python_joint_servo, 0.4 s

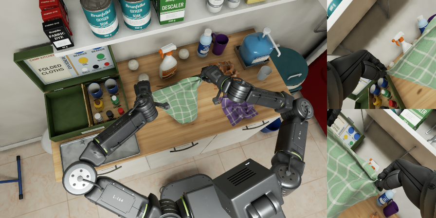R joints 74 48 -59 122 41 -70 52, 561 -108 1214, 43 15 -89, 84 29 46, 0, tips 12 31 105, 19 43 106, 1 44 107, -11 38 102, -23 40 92. L joints 124 48 -114 117 62 -58 73, 562 145 1214, 26 -3 -96, -96 13 -27, 0, tips 13 -35 104, 18 -44 106, 3 -34 103, -10 -38 102, -23 -40 92. Torso joints 807. Base. Camera 141 207 2077, 35 -12 -93, -29 -96 1
right.servo_j([1.293, 0.834, -1.029, 2.131, 0.715, -1.217, 0.908])
right.gripper.move(0.000)
right.move_thumb(0.012, 0.031, 0.105)
right.move_index(0.019, 0.043, 0.106)
right.move_middle(0.001, 0.044, 0.107)
right.move_ring(-0.011, 0.038, 0.102)
right.move_little(-0.023, 0.040, 0.092)
left.servo_j([2.172, 0.841, -1.983, 2.035, 1.074, -1.015, 1.266])
left.gripper.move(0.000)
left.move_thumb(0.013, -0.035, 0.104)
left.move_index(0.018, -0.044, 0.106)
left.move_middle(0.003, -0.034, 0.103)
left.move_ring(-0.010, -0.038, 0.102)
left.move_little(-0.023, -0.040, 0.092)
torso.move(0.807)
base.move(0.000, 0.000, 0.000)

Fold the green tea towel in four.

right.servo_j([1.528, 0.785, -1.096, 2.080, 0.851, -1.371, 0.980])
right.move_thumb(0.016, 0.062, 0.091)
right.move_index(0.015, 0.024, 0.097)
right.move_middle(0.004, 0.034, 0.101)
right.move_little(-0.023, 0.041, 0.092)
left.servo_j([2.283, 0.836, -1.955, 2.008, 1.200, -1.040, 1.191])
left.move_thumb(0.016, -0.060, 0.091)
left.move_index(0.016, -0.027, 0.098)
left.move_middle(0.004, -0.032, 0.101)
